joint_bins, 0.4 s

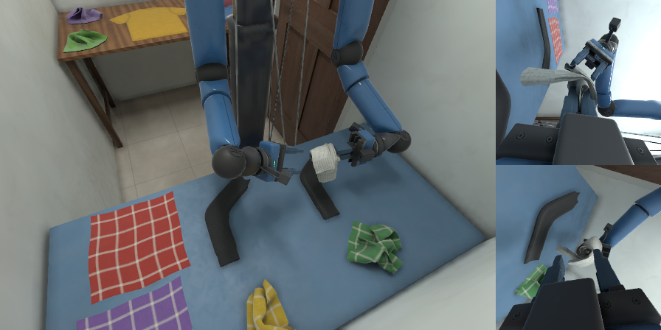R joints 11 -4 98 62 -106 144, 389 -84 919, -7 88 -46, -55 35 75, 49. L joints 5 4 68 85 -103 -31, 398 24 907, -16 -99 -2, -23 1 97, 9. Torso joints 739. Base. Camera 718 -380 1444, -55 25 -79, 39 92 2

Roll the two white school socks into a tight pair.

137 124 105 161 139 137 153 128 128 128 128 128 128 11 128 128 128 128
